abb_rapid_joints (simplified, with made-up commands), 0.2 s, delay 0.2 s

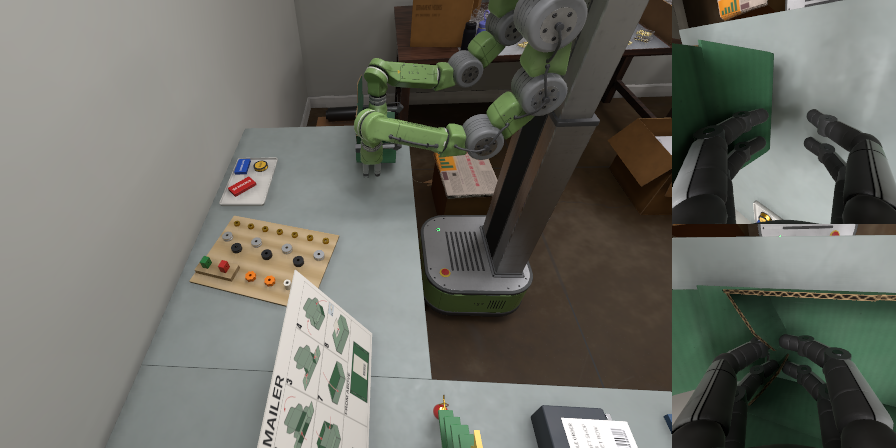R joints -14 -18 49 72 133 129 57, 441 -108 44, 1 -1 -100, -1 100 -1, 0, tips 20 -13 148, 18 2 142, -18 4 145, -18 -15 148. L joints 3 -11 37 81 159 134 47, 462 100 81, 1 -47 -88, -2 88 -47, 42, tips 19 33 146, 18 -25 145, -18 -29 146, -18 33 146. Torso joints 720. Base. Camera 451 1084 852, 11 -67 -73, -99 -7 -8
T_ROB_R: MoveAbsJ [-14.1,-18.3,49.2,72.2,133.2,128.9,57.1], v10, fine, tool0;
T_ROB_R: g_MoveTo 0.0;
T_ROB_R: Set_thumb [20.0,-13.1,148.3];
T_ROB_R: Set_index [18.4,2.5,141.6];
T_ROB_R: Set_middle [-18.4,4.2,144.9];
T_ROB_R: Set_ring [-18.4,-14.6,148.5];
T_ROB_L: MoveAbsJ [3.0,-10.5,37.2,80.6,159.5,134.3,46.7], v10, fine, tool0;
T_ROB_L: g_MoveTo 42.1;
T_ROB_L: Set_thumb [18.7,32.7,146.3];
T_ROB_L: Set_index [18.4,-25.4,145.5];
T_ROB_L: Set_middle [-18.4,-29.4,145.6];
T_ROB_L: Set_ring [-18.4,32.8,146.4];
Set_torso [720.3];
Set_base [0.0,0.0,0.0];

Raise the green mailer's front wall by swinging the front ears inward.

T_ROB_R: MoveAbsJ [-14.4,-17.9,48.7,71.8,133.8,128.5,57.5], v20, fine, tool0;
T_ROB_R: Set_thumb [19.5,12.2,134.5];
T_ROB_R: Set_index [18.4,0.0,140.3];
T_ROB_R: Set_middle [-18.4,-2.7,142.5];
T_ROB_R: Set_ring [-18.4,8.3,138.2];
T_ROB_L: MoveAbsJ [1.6,-10.6,36.8,80.8,159.2,133.2,48.4], v30, fine, tool0;
T_ROB_L: g_MoveTo 56.8;
T_ROB_L: Set_index [18.4,-40.9,147.7];
T_ROB_L: Set_middle [-18.4,-37.0,146.8];
T_ROB_L: Set_ring [-18.4,32.3,146.9];
Set_base [0.0,-0.1,0.0];
